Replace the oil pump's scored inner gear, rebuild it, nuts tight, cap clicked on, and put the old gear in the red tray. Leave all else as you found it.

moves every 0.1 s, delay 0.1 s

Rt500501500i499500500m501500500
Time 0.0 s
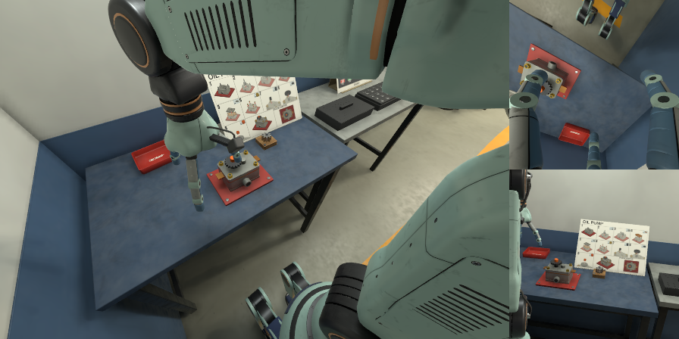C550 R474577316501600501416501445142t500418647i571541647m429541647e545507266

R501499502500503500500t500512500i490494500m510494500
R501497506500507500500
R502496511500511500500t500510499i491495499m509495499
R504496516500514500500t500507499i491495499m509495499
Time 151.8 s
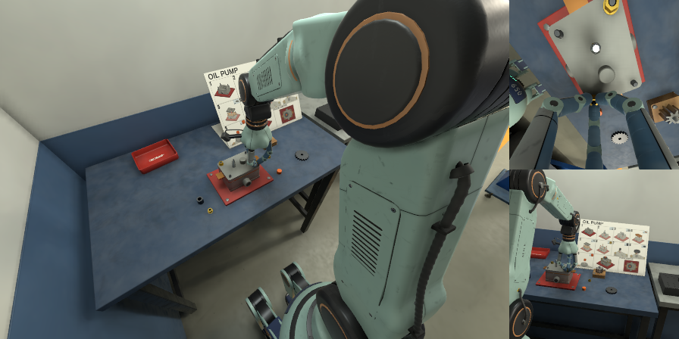C550 R502614359500600500526500597007t500488645i510505645m491506645e531513287

R500499500500441500500
R500499500500441500500
R501499500501441500500
R501499500501441500500
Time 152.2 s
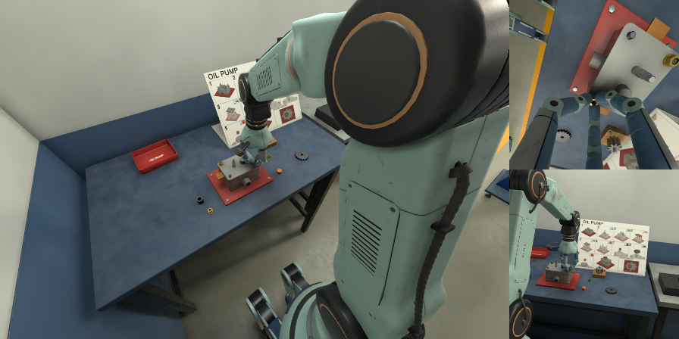C550 R502614359500600500450500587007t500488645i510505645m491506645e531513287

R501498500500441500500i473486479m525483479
R501499500500442500500
R501499500501441500500
R501498500501441500500
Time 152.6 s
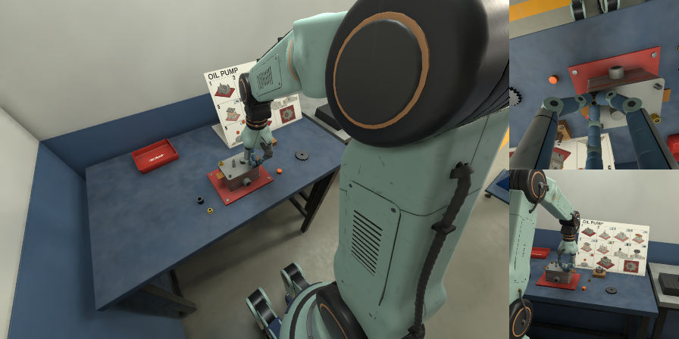C550 R502614359500600500400500505007t500489645i510505645m491506645e531513287

R501499501500441500500
R501499501500442500500
R501498501501441500500
R501499501501440500500
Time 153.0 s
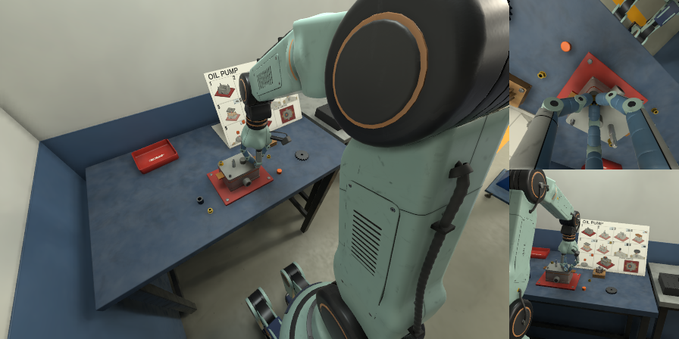C550 R502614359500600500433500426007t500489644i510506645m490506645e531513287

R501499501501445500500
R500499501501466500500m527483477
R500499501500488500500
hold
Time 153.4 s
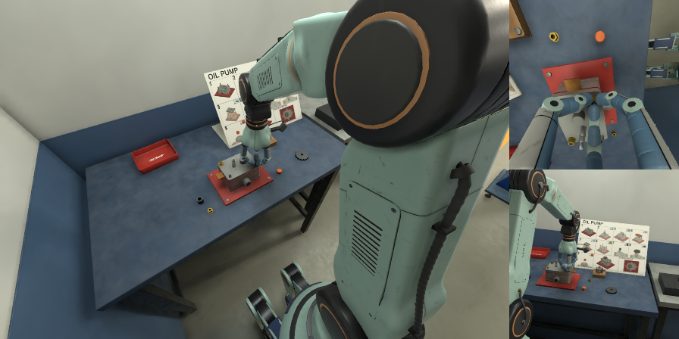C550 R502614359500600500490500401007t500489644i510506645m490506645e531513287

hold
R501496501t500516491i479489485m521487484
R501494501501504500500t500506497i492496496m508495496
R500492501500523500500t500499500i501500500m499500500
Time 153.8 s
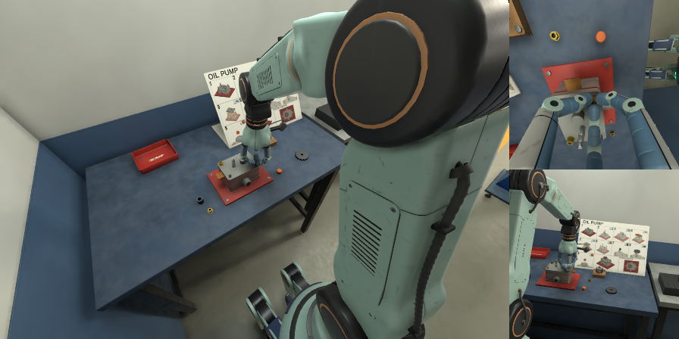C550 R502613359500600500491500400007t500489645i509506645m490506645e531513287

R500491500500544500500t500497500i503501500m498501499
R500492501500554500500
R500491500499554500500t500496501i505503501m496503501
R500494500499554500500t500496502i504502502m496502502
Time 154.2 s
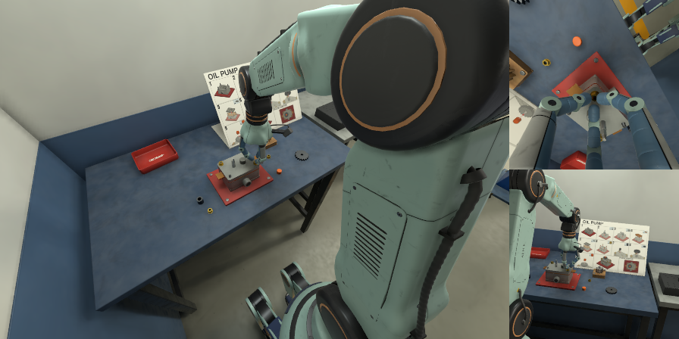C550 R502610359500600500441500419010t500487644i511507645m488507645e532512286

R500498500500554500500
R500500500500554500500t500497501i502501501m498501501
R500500500499555500500
R500500500499555500500
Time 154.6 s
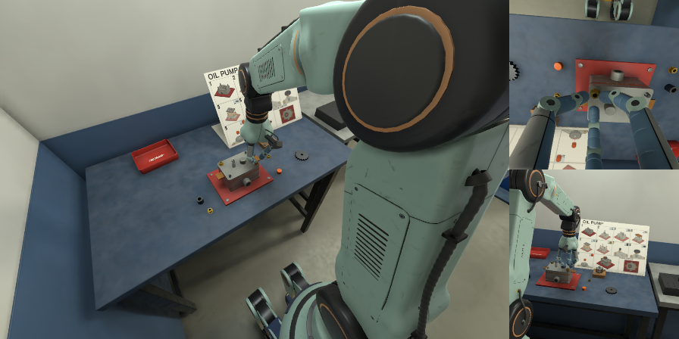C550 R502608359500600500400500498019t500482646i515509646m485509646e532512285

R500500500499554500500i501500500
R500500500500553500500
R500501500500554500500
R500505500499554500500
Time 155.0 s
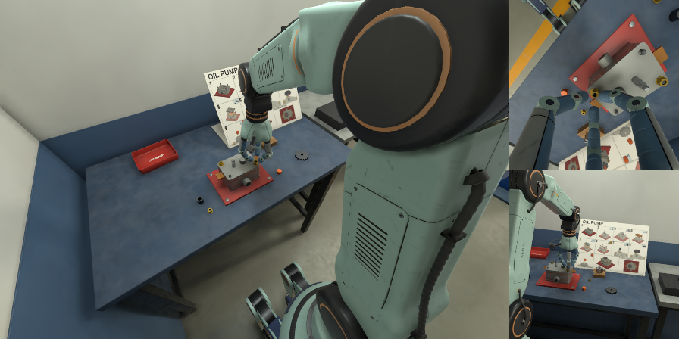C550 R502608359500600500430500571020t500482646i516509646m485509646e532512285

R500510500499555500500
R500512500500555500500
R500510500500550500500
R500506500500531500500
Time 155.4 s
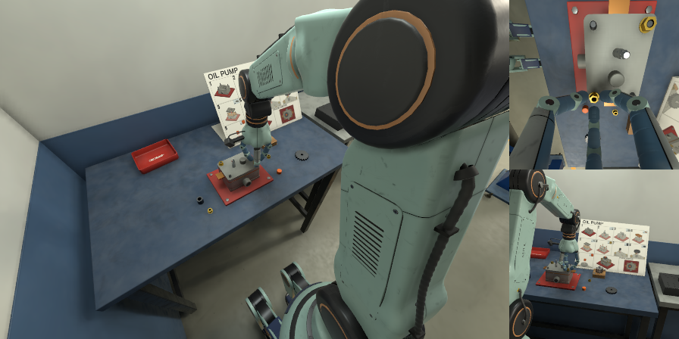C550 R502612359500600500504500600020t500482646i516509646m485509646e531513287

R500502500500511500500
hold
hold
R500500500500498500500t500504500i496498500m504498500
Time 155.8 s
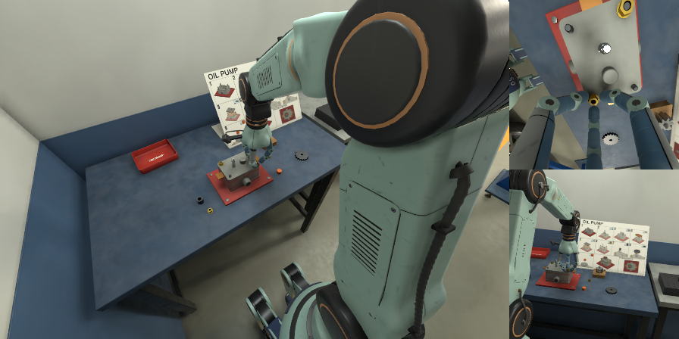C550 R502613359500600500523500597020t500482646i516509646m485509646e531513287

R500500500500493500500
R500500500500475500500t500504500i496498500m504498500
R500500500500456500500t500501500i499500500m501500500
R500500500501447500500t500506497i492496495m508495495
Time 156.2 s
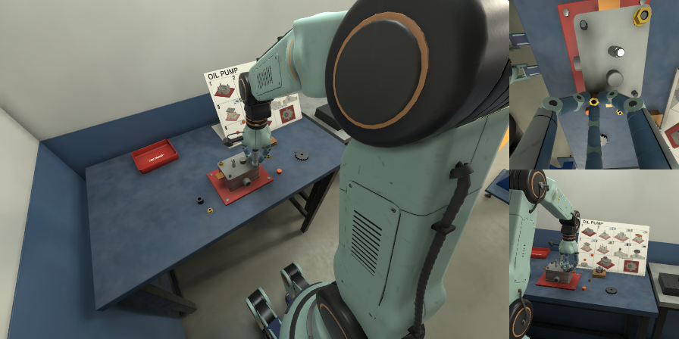C550 R502613359500600500496500600013t500485646i512507647m488507647e531513287

R500500500501446500500t500515492i481488487m519489487
R500499500500446500500t500524485i472482477m528484477
R500499500500447500500t500523485i472482477m528484477
R500499500500447500500m526485478
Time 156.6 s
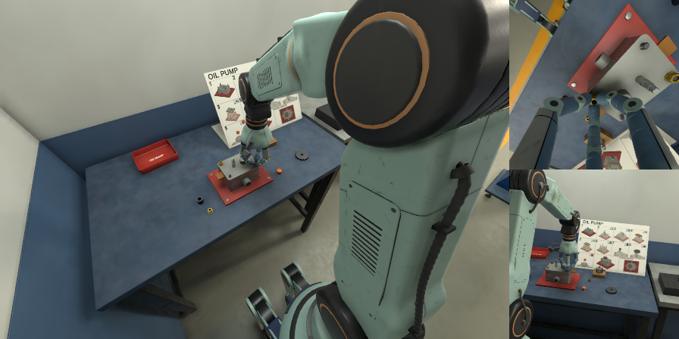C550 R502614359500600500425500566007t500488645i511506645m491505644e531513287

R500499500500446500500m526485479
R501499500501446500500t500521487m525484479
R501498499501446500500
R501498499500446500500
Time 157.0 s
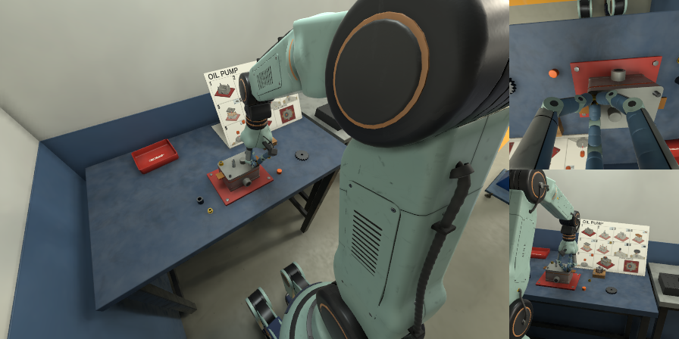C550 R502613359500600500400500491007t500489645i511506645m492506645e531513287

R501499500500446500500
R501499500501446500500
R501499500501446500500
R501499500501447500500
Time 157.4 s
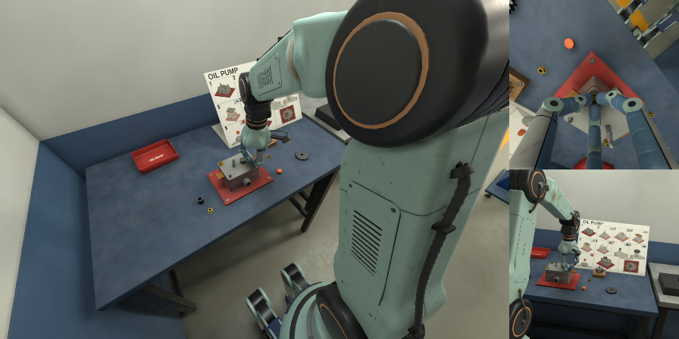C550 R502613359500600500431500428007t500489645i510506645m491506645e531513287

R501499500500451500500
R502499500500469500500
hold
hold
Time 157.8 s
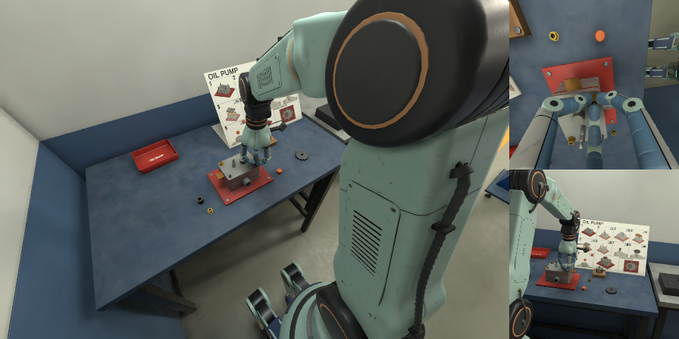C550 R502613359500600500490500401007t500489645i510506645m491506645e531513287

R501499501
R501498501t500516491i478488484m521487485
R501496501t500506497i492495496m508495496
R501494501500504500500t500499500i501500500m499500500
R501493501500525500500t500498500i502501500m499500499
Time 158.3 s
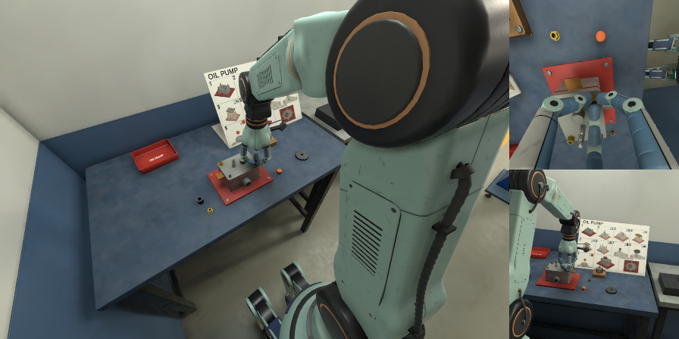C550 R502613359500600500491500400009t500488645i510506646m490507646e531513287

R500492500500548500500m500500499
R500492500500558500500i502501500m498501500
R500491500499559500500t500498501i502501501m497502501
R500494500499559500500t500497501i502501501m497502501
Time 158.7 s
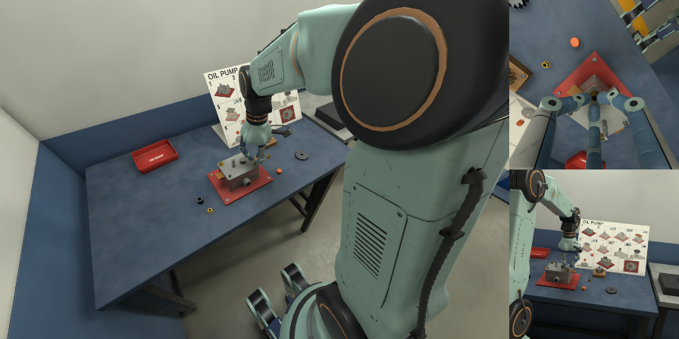C550 R502609359500600500429500430012t500486645i512507645m489507645e532512285

R500498500499559500500t500497501i502501501m497501501
R500500500499559500500t500498501m498501501
R500500500499560500500
R500500500499559500500i501501500
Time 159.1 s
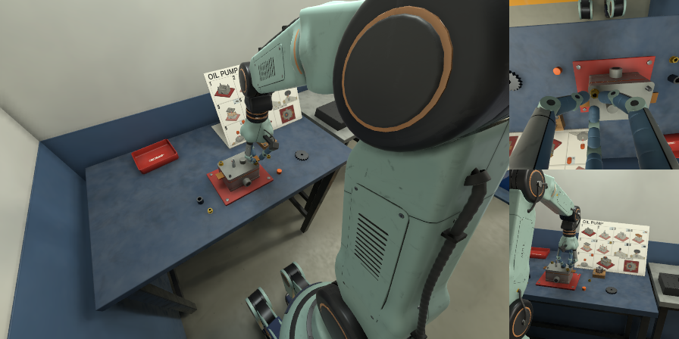C550 R502608359500600500401500512017t500483646i514508646m486508646e532512285

R500500500500559500500
R500500500500559499500
R500500500499559500500
R500500500499560500500
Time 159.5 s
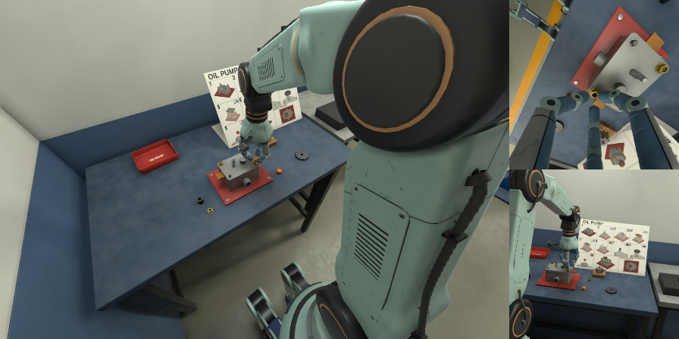C550 R502608359500600500446500584018t500483647i515509646m485509646e532512285

R500500500499559500500
R500500500500559500500
R500500500500560500500
R500500500500560500500
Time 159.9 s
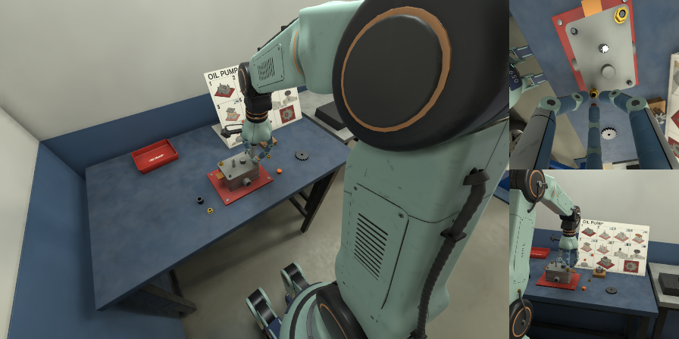C550 R502608359500600500532500595018t500483647i515509646m485509646e532512285

R500500500500560500500
R500500500499559500500
R500501500499559500500
R500505500500559500500
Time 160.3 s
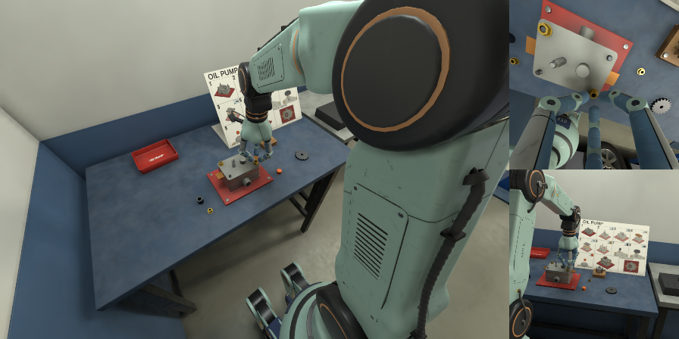C550 R502608359500600500594500533018t500483647i515509646m485509646e532512285

R500510500500559500500
R500512500500560500500
R500510500500555500500
R500506500500534500500
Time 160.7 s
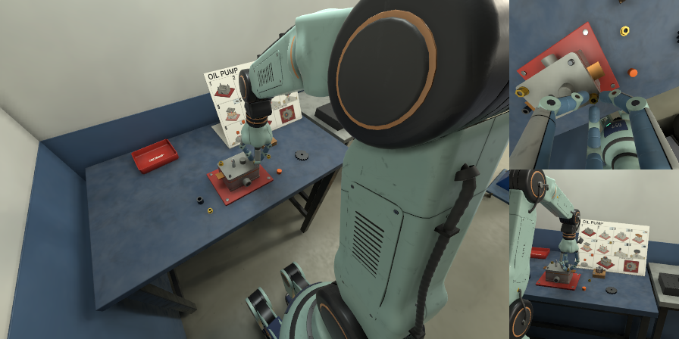C550 R502612359500600500585500447018t500483647i515509646m485509646e531513286

R500502500500512500500
hold
hold
R500500499500497500500t500505500i497498500m504498500
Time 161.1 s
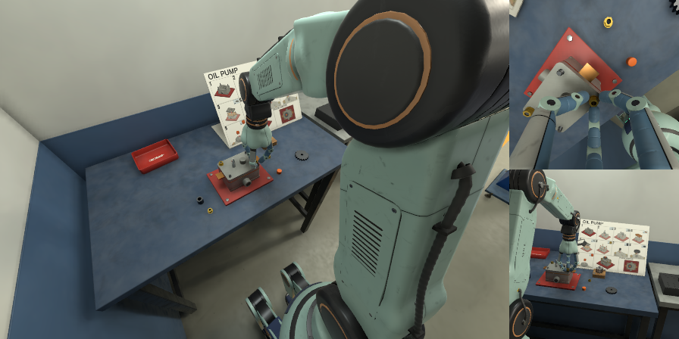C550 R502613359500600500573500431018t500483647i515509646m485509646e531513287

R500500499500492500500
R500499500500474500500t500505500i496498500m504497500
R500499500500456500500t500500499i496498500m504497500
R500500500500447500500t500500499i496498500m500500499
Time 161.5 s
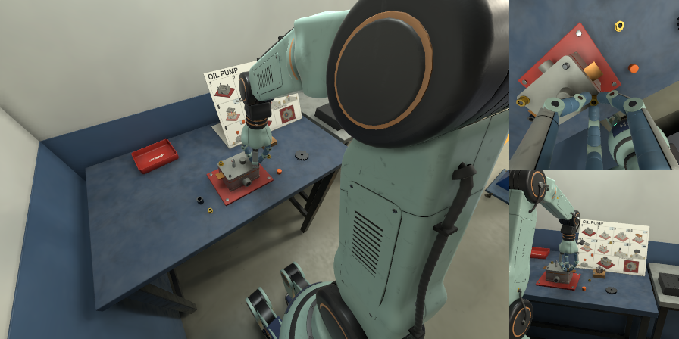C550 R502613359500600500589500454012t500487647i512507646m487507647e531513287

R500500500500445500500t500503499i499499499m504499498
R500500500501444500500t500507498i495496497m508497496
R500500500501444500500t500510496i491494494m512494494
R501500500500444500500t500510496i490493494m512494494
